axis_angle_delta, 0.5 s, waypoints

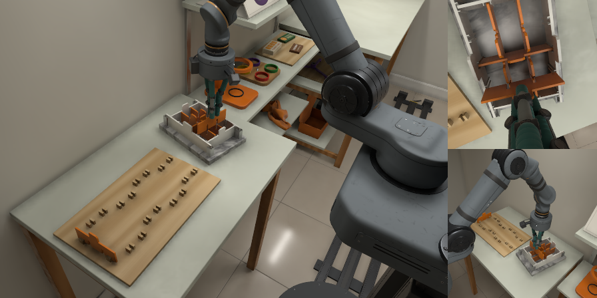R 585 -93 919, 0 0 -100, 31 -95 0, 8. Camera 139 644 1535, 36 -66 -66, -85 -53 7

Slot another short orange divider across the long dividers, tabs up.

position: -0.1 0.0 -2.9; rotation: -0.73 -0.39 -0.56 1.0; gripper: 0.0
